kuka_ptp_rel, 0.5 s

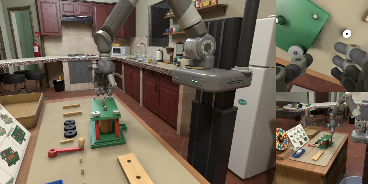R joints 12 28 -21 117 4 44 19, 474 -238 163, 1 0 -100, 28 -96 0, 40, tips 0 -31 175, 30 33 178, 0 32 179, -30 32 178. Torso joints 853. Base. Camera 754 646 412, -46 -85 -26, -88 47 0

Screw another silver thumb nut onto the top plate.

PTP_REL {A1 -4.19, A2 -1.96, A3 -0.06, A4 3.54, A5 0.11, A6 -1.98, A7 4.47}
GRIP(45.2)
SET_thumb({thumb_x 0.0, thumb_y -4.6, thumb_z 0.3})
